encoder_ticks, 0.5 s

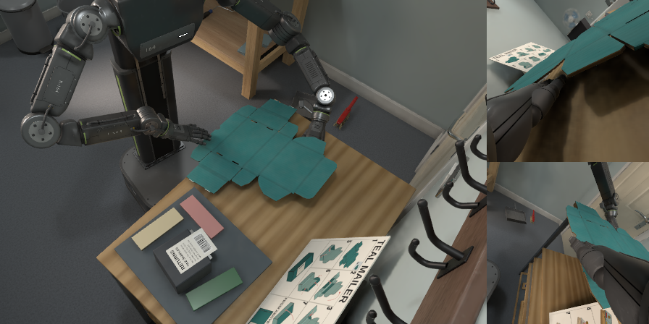R joints 35 55 -87 130 29 -39 15, 288 -66 799, 3 7 -100, 35 93 7, 25, tips 46 87 63, 23 121 81, 4 129 85, -15 122 79, -33 102 74. L joints 35 47 -51 65 121 -43 -82, 563 270 789, 18 -27 -95, -54 78 -32, 25, tips 47 -87 62, 23 -120 82, 4 -129 86, -15 -121 82, -33 -101 74. Torso joints 747. Base. Camera 996 -456 1868, -40 39 -83, 62 78 7
2450,2677,1063,3525,2378,1608,2216,25,46,87,63,23,121,81,4,129,85,-15,122,79,-33,102,74,2451,2585,1468,2782,3428,1559,1118,25,47,-87,62,23,-120,82,4,-129,86,-15,-121,82,-33,-101,74,747,0,0,2048

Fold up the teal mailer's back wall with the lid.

2378,2561,1144,3532,2191,1487,2427,25,46,87,63,22,121,81,3,129,84,-15,121,82,-33,103,72,2451,2584,1469,2782,3428,1560,1118,25,46,-87,63,23,-120,81,4,-128,87,-15,-121,81,-34,-103,72,747,0,0,2048
